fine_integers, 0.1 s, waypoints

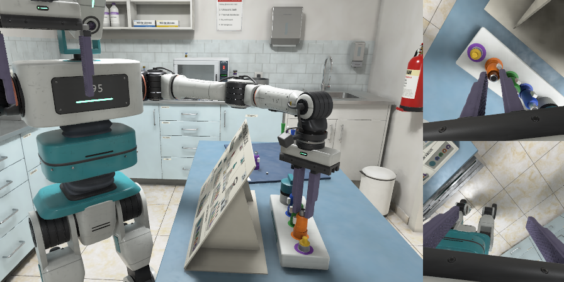R 345 -140 405, 0 0 -100, 0 -100 0, 128. L 625 323 113, 0 0 -100, -100 -8 0, 23. Base. Camera 1002 -264 495, -75 59 -30, 62 79 1
34469,-14028,40488,31415,6,2,12800,62473,32311,11346,-23021,21349,-34,2273,0,0,0

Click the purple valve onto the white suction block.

34526,-14106,40482,31416,2,1,12800,62473,32311,11946,-22990,21452,-2,2273,8,-4,-9
